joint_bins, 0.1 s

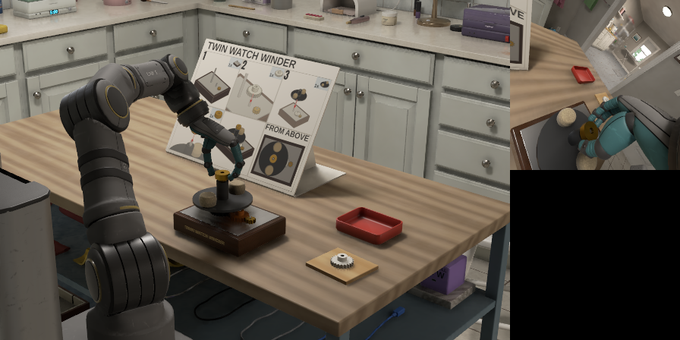R joints -71 39 -50 73 -8 85 98, 471 211 126, 0 0 -100, 35 -94 0, 31, tips 12 17 104, 20 61 105, 5 61 105. Torso joints 475. Base. Camera -614 -857 732, 69 62 -37, 67 -74 0

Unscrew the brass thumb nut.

126 127 128 131 127 126 128 95 128 128 128 128 127 128 128 127 128 128 128 128 128
